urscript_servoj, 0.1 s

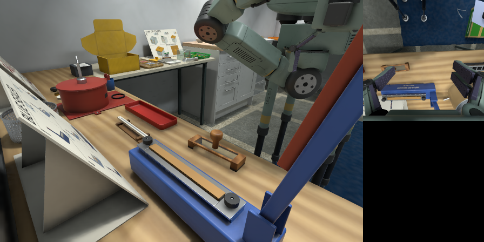R joints 43 116 -47 117 -44 109 -87, 478 138 1052, 0 0 -100, 0 100 0, 120. Torso joints 554. Base. Camera 979 268 1161, -57 -69 -46, -77 64 0
servoj([0.7490, 2.0310, -0.8267, 2.0504, -0.7741, 1.9104, -1.5144])
rq_move(0)
set_torso([0.554])
set_base([0.000, 0.000, 0.0000])

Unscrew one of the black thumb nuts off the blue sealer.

servoj([0.7621, 2.0384, -0.8261, 2.0411, -0.7746, 1.9093, -1.4943])
set_base([0.000, 0.000, 0.0001])
